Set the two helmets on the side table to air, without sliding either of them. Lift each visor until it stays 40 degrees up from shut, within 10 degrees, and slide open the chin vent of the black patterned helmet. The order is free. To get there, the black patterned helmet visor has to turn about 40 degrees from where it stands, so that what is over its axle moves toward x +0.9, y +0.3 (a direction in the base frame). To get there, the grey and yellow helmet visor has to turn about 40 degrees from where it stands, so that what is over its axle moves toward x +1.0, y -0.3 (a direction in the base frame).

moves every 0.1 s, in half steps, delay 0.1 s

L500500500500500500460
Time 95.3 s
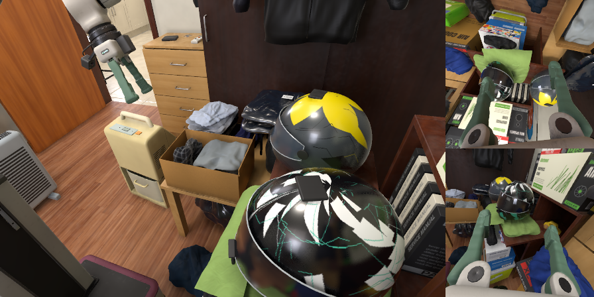C538 R455578235571507570571502429100e379541233 L444564388537590478497525597100e410480447

R507486497498500498500 L512502502498494500460
R520462491493498491500 L527504507492486499460
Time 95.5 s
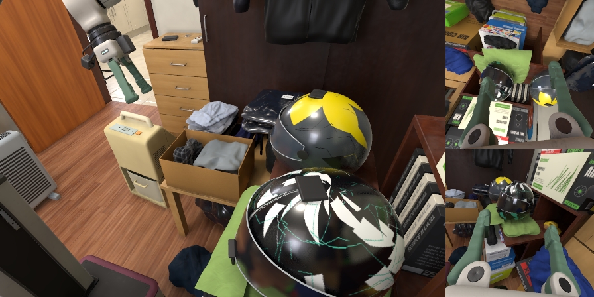C538 R456578235571507570571502429100e379541233 L445564388537590478497525597100e410480447

R526448488492496488500 L543508511486480498500
R528446489492496488500 L554512515484474497500
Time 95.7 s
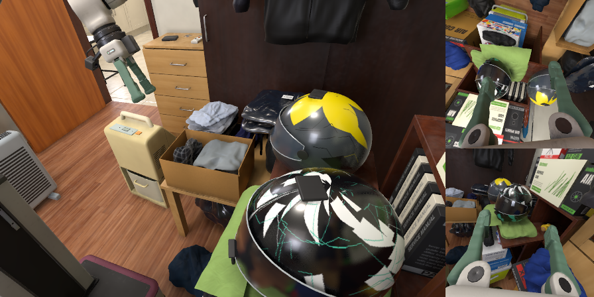C538 R458572234570506571571497430100e379540233 L448564388539589477491529595099e409482448

R528446491490498488500 L559512520482470497460
R526444490490498488500 L557510522482470497465
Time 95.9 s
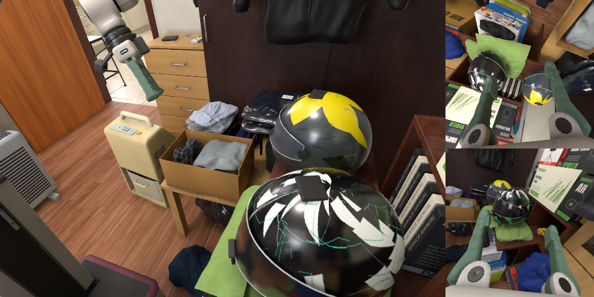C538 R461567232569505572572492431100e382536231 L455566390542587475481535592083e408487449

R522444490492498488500 L555506523480470497500
R522442490492498488500 L556504526480470497500
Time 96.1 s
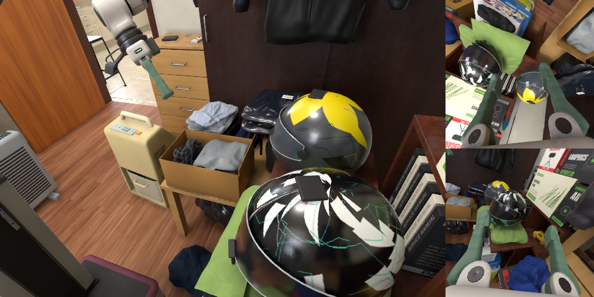C538 R464560231569505572572486432100e383534231 L461567393546585474471542586065e406492451

R522442492492498488500 L556504528480470497500
R519442493492498486500 L554502527480470497500
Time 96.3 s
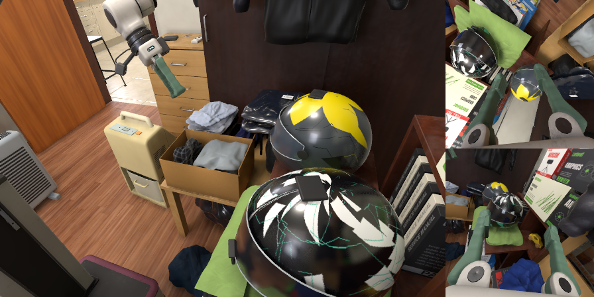C538 R466554230569505573572481433100e384532230 L467567396550583473462548579053e405496451

R517442493492498486500 L552500531481472495500
R517442495492498488500 L549500533481472495500
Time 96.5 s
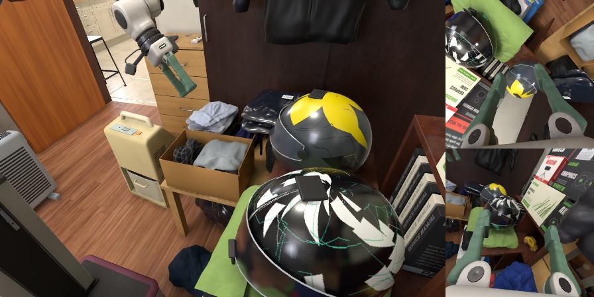C538 R469548230568503573571475435100e385529229 L473567399554580473454554570053e404500452

R513458496493498491500 L547500532480472497500
R504482499 L547498534480472497500
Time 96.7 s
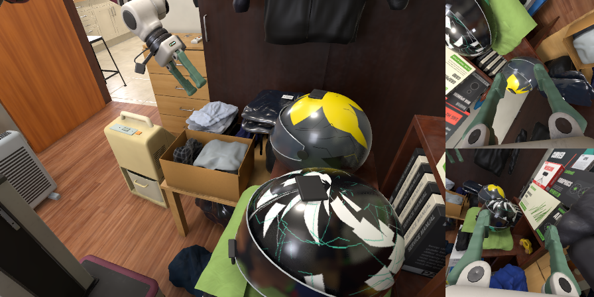C538 R470542229568503574571470436100e386527228 L479567403558577473448560561053e403503452

L547498536481472495500
L547498536481470495500
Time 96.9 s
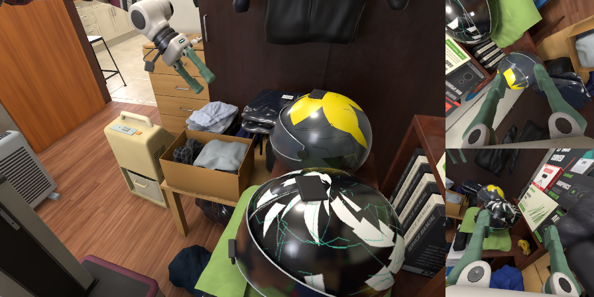C538 R471541229568503574571469436100e387525228 L484567407561574473443565550053e403507452

L545498536479470494500
L544496538479472494500
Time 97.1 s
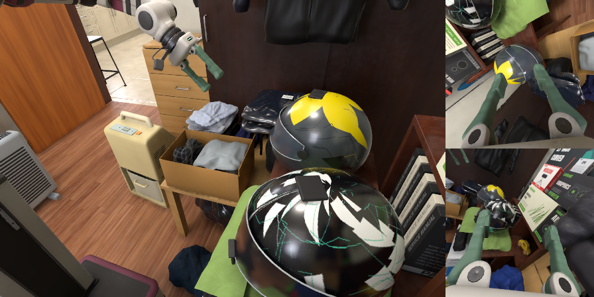C538 R471541229568503574571469436100e387526228 L489567410565571475439570538053e403510451

R500500500 L542496540481472495500
L542498540481472495500
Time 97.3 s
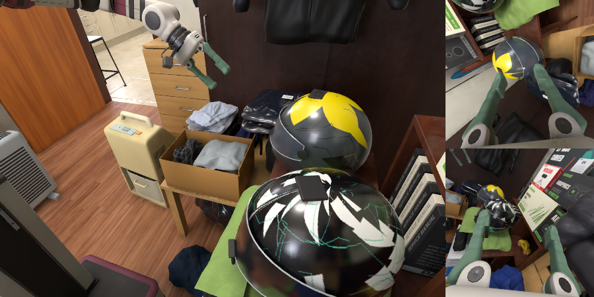C538 R471541229568503574571469436100e387526228 L494567415569568476437573526053e403513451

L544498540479472494500
L542496540479472494500
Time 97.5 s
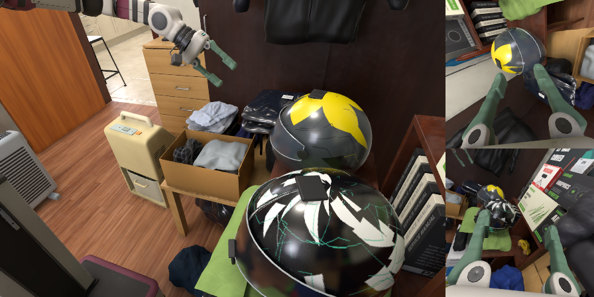C538 R471541229568503574571469436100e387525228 L499567419573565478436576513053e403516450

L540498539481474495500
L540498539479474494500
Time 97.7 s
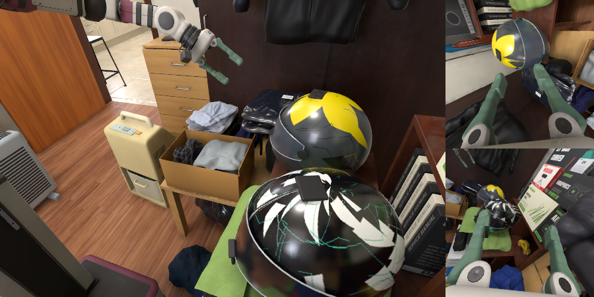C538 R471541229568503574571469436100e387525228 L503566423576562481437577500053e404519448

L542498542479472494500
L542498542479470494500
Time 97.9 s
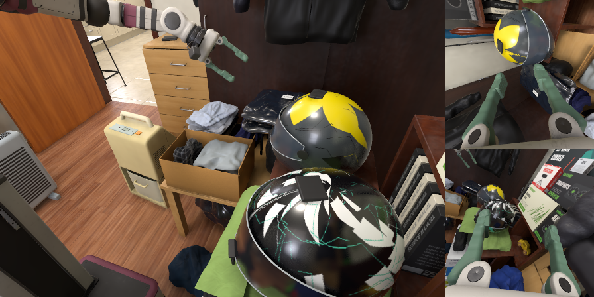C538 R471541229568503574571469436100e387525228 L508566428579559483439578487053e406523447

L542498542479472494500
L540496541479474494500
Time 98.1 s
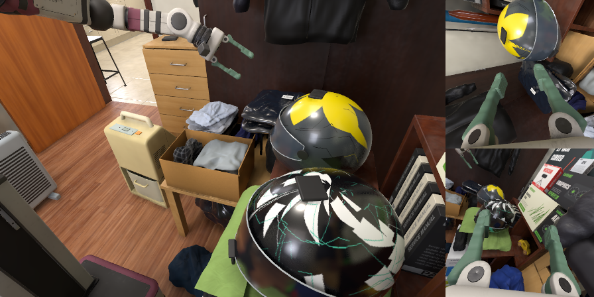C538 R471541229568503574571469436100e387525228 L512566432582556487442577474053e408525445

L540496541481472495500
L537496543481472495500
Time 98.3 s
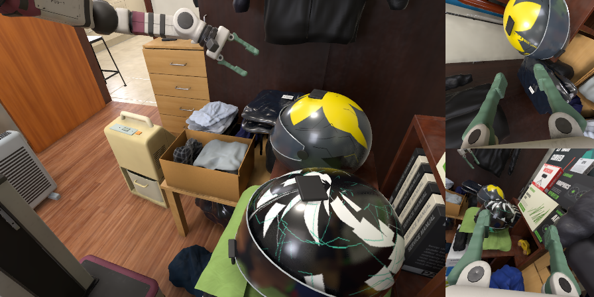C538 R471541229568503574571469436100e387525228 L517566437584554491447576462053e411528443

L534496538481474495500
L527498531483478495500
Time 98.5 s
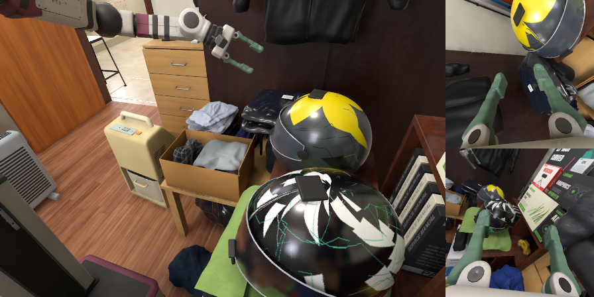C538 R471541229568503574571469436100e387525228 L521565441585552495453573451053e414529440

L517498519490486496500
L507500509
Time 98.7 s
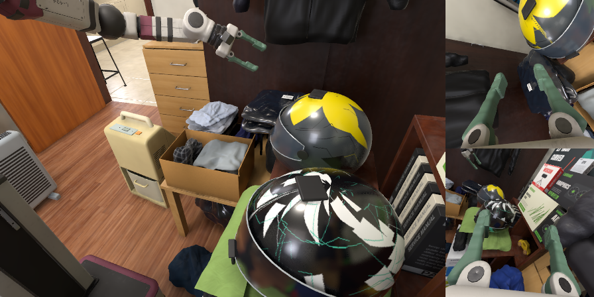C538 R471541229568503574571469436100e387525228 L524565444586550499458571443053e417530438

L499500504500498500500
hold
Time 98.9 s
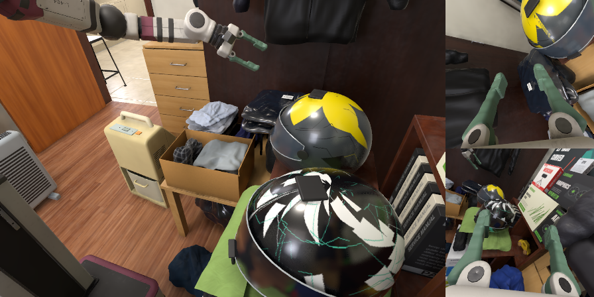C538 R471541229568503574571469436100e387525228 L524565445587550499459571443053e418530437

L500498500
hold
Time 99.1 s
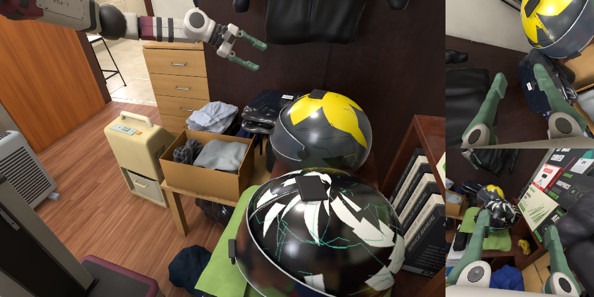C538 R471541229568503574571469436100e387525228 L524565445587550500459571442053e418530437

R500504500 L500502500
R500512500e498512500 L500512500e500512500
R500522500e498526500 L500522500e500524500
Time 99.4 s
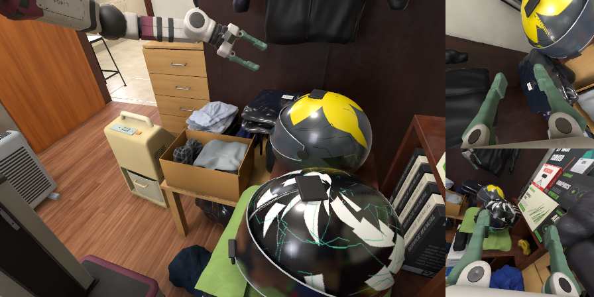C538 R471541229568503574571469436100e387525228 L524565445587550500459571443053e418530437

R500532498e498536500 L500532500e500534500
R500540498e500540500 L500540500e500542500
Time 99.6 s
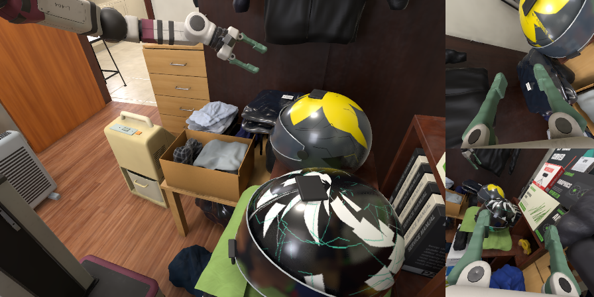C538 R471544229568503574571469436100e387528228 L524568445586550500459571442053e418533437

R500548500e502542500 L500550500e500548498
R500554500e506540503 L500554500e501552494
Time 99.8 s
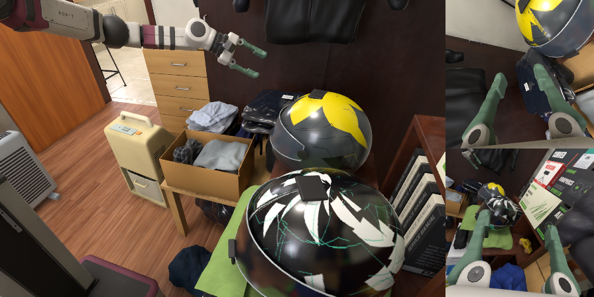C538 R471548229568503574571469436100e387532228 L524572445587550500459571443053e418537437

R500550500e506540503 L500550500e501548496
R500544500e502542500 L500544500e500544498
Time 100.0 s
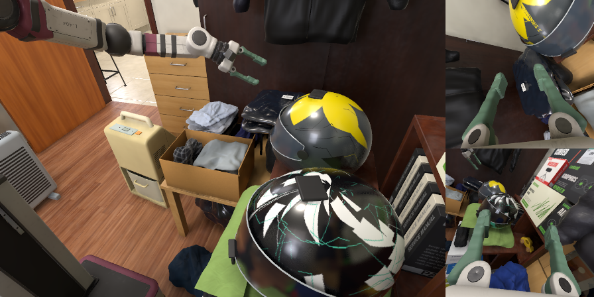C538 R471554229568503574571469436100e388537228 L524578445586550500459571443053e418543437

R500540500e500542500 L500540500e500542500
R500542500e500542500 L500540500e500542500
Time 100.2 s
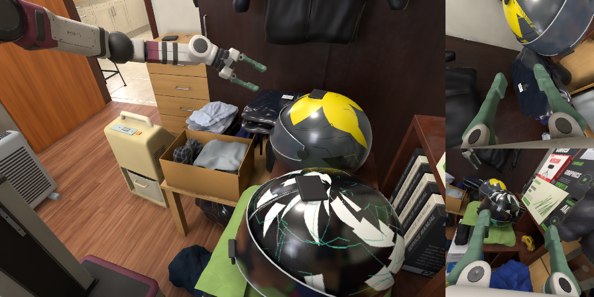C538 R471559229568503574571469436100e388542228 L524583445586550500459571443053e418548437

R500542500e500544500 L500542500e500544500
R500542500e498544500 L500542500e500544500
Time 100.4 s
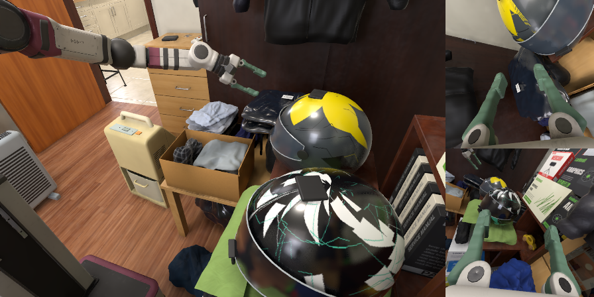C538 R471564229568503574571469436100e388546228 L524588445587550500459571443053e418553437

R500542500e498544500 L500542500e498542500
R500544500e502540500 L498544500e500544500
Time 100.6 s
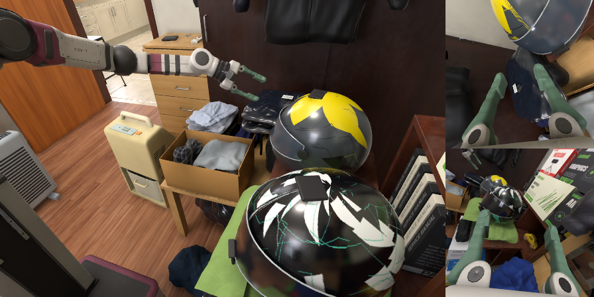C538 R471569229568503574571469436100e388551228 L524593445587550500459571443053e418558437

R500542500e500540500 L498542500e500544500
R500540500e498542500 L500540500e500542500
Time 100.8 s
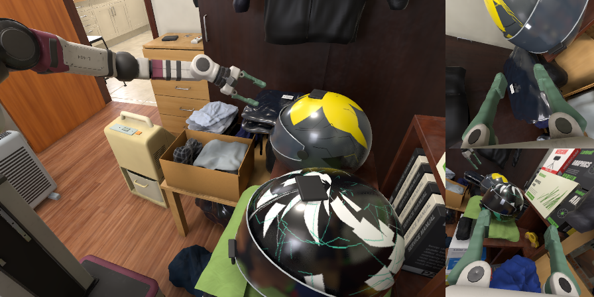C538 R471573229568503574571469436100e388556228 L524598445587550500459571443053e418562437

R500540500e498542500 L500538500e500540500
R500542498e500540500 L500542500e500542500
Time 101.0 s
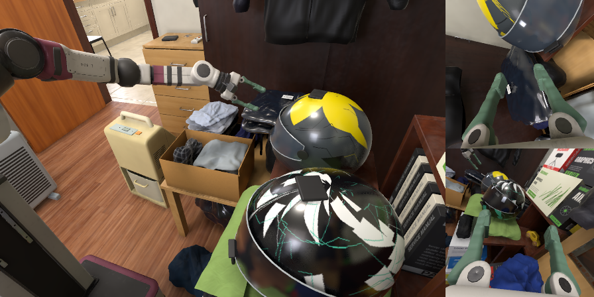C538 R471578229568503574571469436100e388561228 L524602445587550500459571443053e418567437

R500542500e500542500 L500542500e500544500
R500540500e496544499 L500540500e500542500
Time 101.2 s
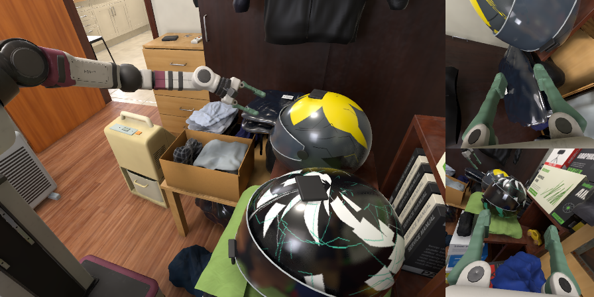C538 R471583229568503574570469436100e388565228 L524607445587550500459571443053e418572437

R500534500e492546497 L500534500e499538504
R498524500e490540496 L500524500e499530506
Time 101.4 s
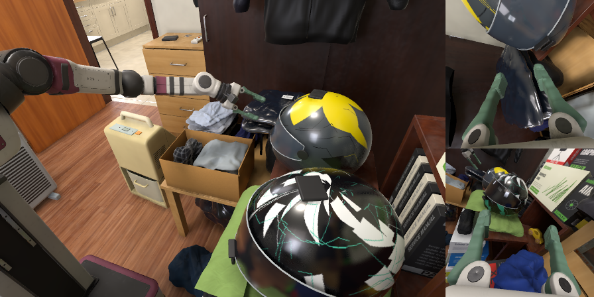C538 R471587229568503574571469436100e388570228 L524611445587550500459571443053e418576437

R498514500e494522497 L500512500e500516502
hold
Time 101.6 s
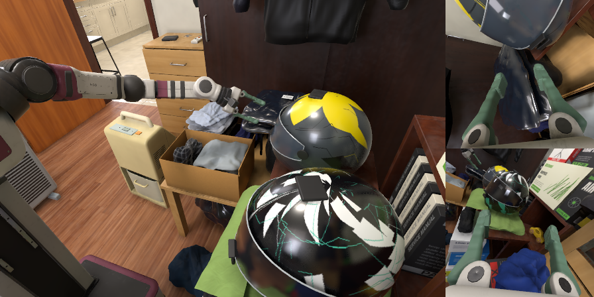C538 R471590229568503574571469436100e387575228 L524614445587550500459571443053e418580437

hold
R500500500 L498502500
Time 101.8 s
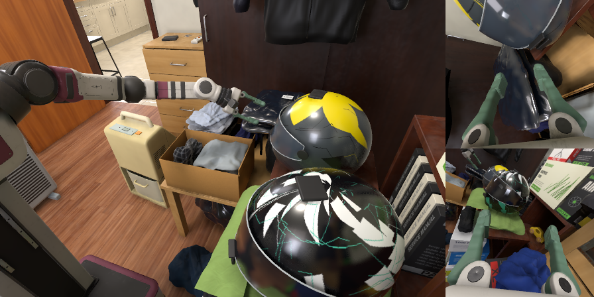C538 R471591229568503574570469436100e387576228 L524615445587550500459571443053e418580437

hold
hold
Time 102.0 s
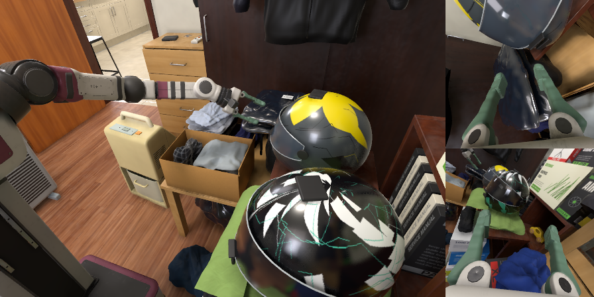C538 R471591229568503574571469436100e387575228 L524615445587550500459571443053e418580437

L516522487
L533540475
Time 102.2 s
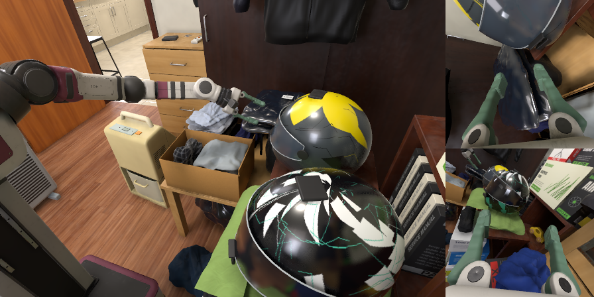C538 R471591229568503574571469436100e387575228 L524615445587550500459571443053e418580437

L537540472
L530530477
